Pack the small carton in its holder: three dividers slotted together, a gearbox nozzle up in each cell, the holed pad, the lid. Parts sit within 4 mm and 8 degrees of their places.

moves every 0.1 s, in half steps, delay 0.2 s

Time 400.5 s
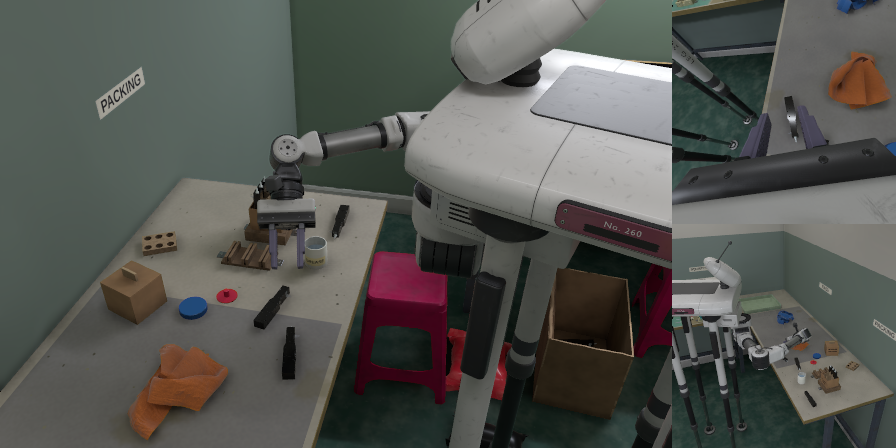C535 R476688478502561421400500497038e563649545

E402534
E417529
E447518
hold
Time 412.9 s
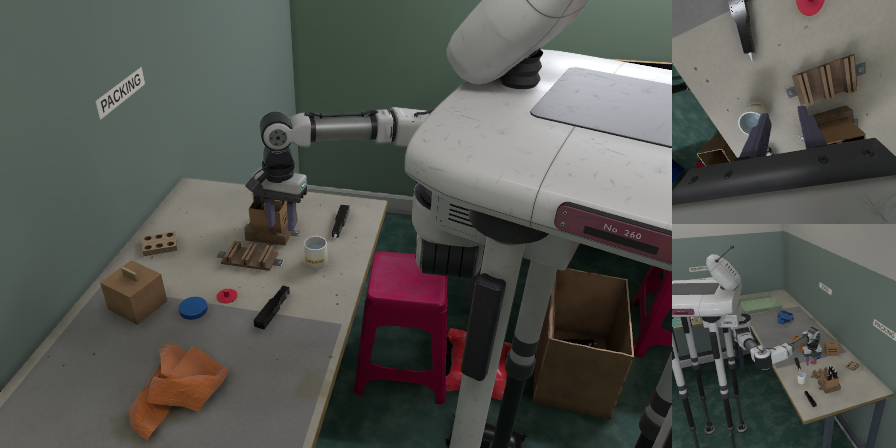C535 R468706532497599490406500533038e560653546

R509538433463506512500
R507538445465506514500
R504534455467506514500e536568478
R501528470471504511500
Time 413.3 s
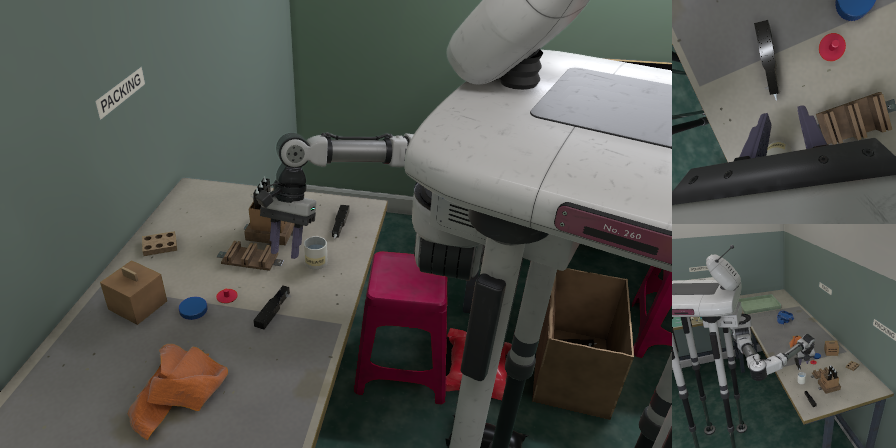C535 R470713516487593466407500537038e568668544

R500522482476504509500
R501514492487502506500
hold
R500500500
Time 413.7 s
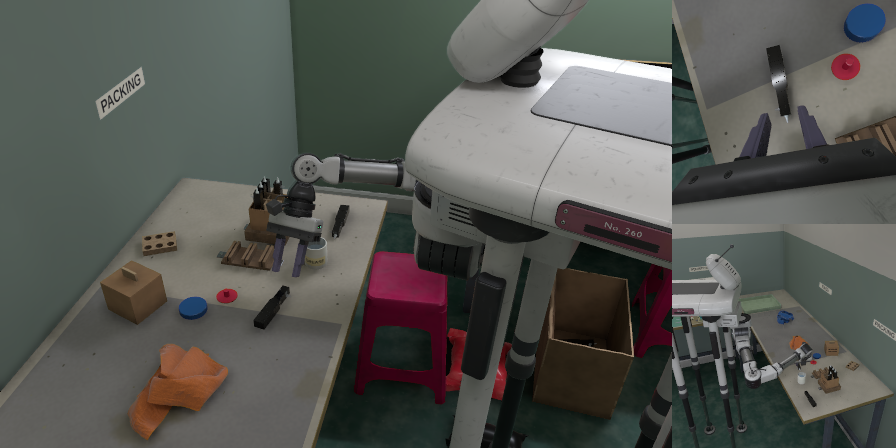C535 R470719509477582448408500540038e574681540

hold
hold
hold
R499516498
R499532498
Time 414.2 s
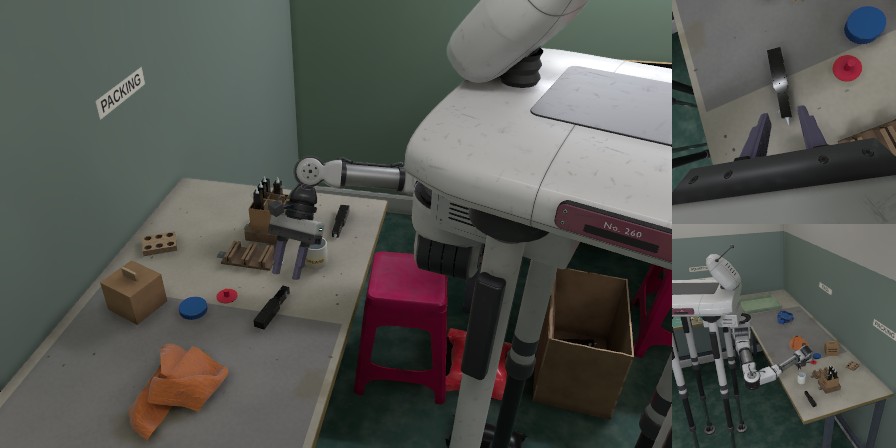C535 R470719508477581446409500540038e574682539

R496536495
R495532494
R495524491
R496516493
